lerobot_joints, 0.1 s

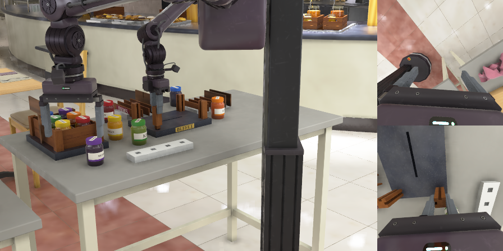R joints 75 72 -112 119 -59 -21 89, 319 -297 99, 0 0 -100, -68 74 0, 25. L joints 122 80 -131 107 -79 2 -156, 401 422 244, 0 0 -100, 100 -2 0, 110. Torso joints 898. Base. Camera 45 1484 586, 8 -95 -29, -100 -8 -2
{"right_j1.pos": 75.0, "right_j2.pos": 72.1, "right_j3.pos": -112.1, "right_j4.pos": 118.9, "right_j5.pos": -59.2, "right_j6.pos": -20.9, "right_j7.pos": 89.3, "right_grip.pos": 23, "left_j1.pos": 121.5, "left_j2.pos": 80.3, "left_j3.pos": -130.9, "left_j4.pos": 106.9, "left_j5.pos": -79.1, "left_j6.pos": 2.1, "left_j7.pos": -156.1, "left_grip.pos": 100, "t1.pos": 897.7, "forward.pos": 0.0, "left.pos": 0.0, "turn_left.pos": 0.0}

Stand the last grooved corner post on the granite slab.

{"right_j1.pos": 74.4, "right_j2.pos": 71.9, "right_j3.pos": -112.3, "right_j4.pos": 118.5, "right_j5.pos": -58.3, "right_j6.pos": -21.3, "right_j7.pos": 88.8, "right_grip.pos": 14, "left_j1.pos": 121.5, "left_j2.pos": 80.3, "left_j3.pos": -130.9, "left_j4.pos": 106.9, "left_j5.pos": -79.1, "left_j6.pos": 2.0, "left_j7.pos": -156.1, "left_grip.pos": 100, "t1.pos": 897.8, "forward.pos": 0.0, "left.pos": 0.0, "turn_left.pos": 0.0}
